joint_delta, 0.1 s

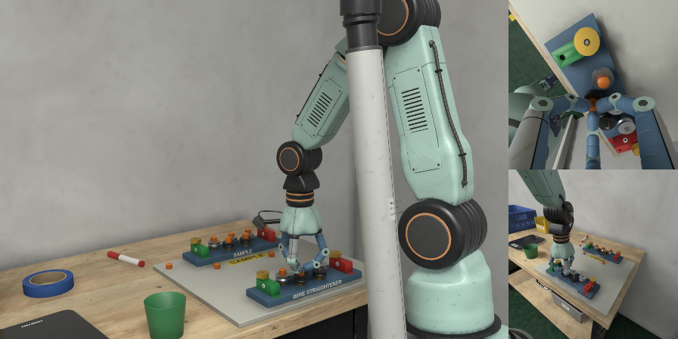R joints -13 0 138 -3 34 73, 280 64 62, 0 0 -100, 53 -85 0, 10, tips 0 -13 132, 12 6 132, -11 6 133. Torso joints 271. Base. Camera -599 803 509, 80 -57 -19, -58 -81 -2

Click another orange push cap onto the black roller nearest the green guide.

R501508503499489500490t500503498i496498497m505496496 B500500500
